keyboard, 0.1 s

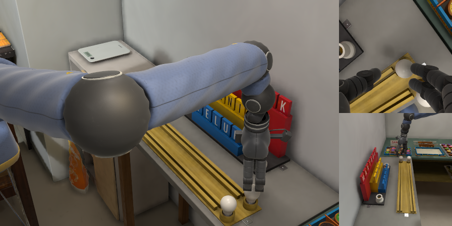R 225 738 833, 8 99 12, -15 13 -98, 51, tips 0 -38 177, 15 36 178, -15 36 178. Camera 841, 0 54 84, 100 0 0

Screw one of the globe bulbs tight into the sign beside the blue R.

> f12 s3
